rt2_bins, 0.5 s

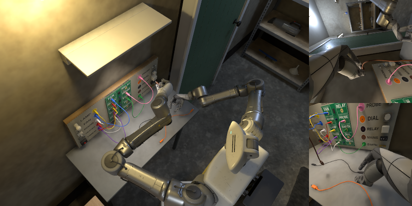R 570 -257 98, -6 64 -77, 100 10 0, 12, tips 15 30 134, 17 70 136, 7 47 80, -11 43 71. L 617 -125 447, 85 -26 -46, 21 96 -17, 0, tips 17 -39 136, 17 -61 136, 7 -49 67, -11 -47 60. Base. Camera 113 529 1492, 35 -43 -83, -72 -69 6

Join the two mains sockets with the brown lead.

0 134 150 109 128 128 128 226 128 128 128 128 128 128 128 128 128 128 128 128 129 128 115 128 128 126 255 126 138 132 126 120 132 128 128 128 128 128 128 128 128 128
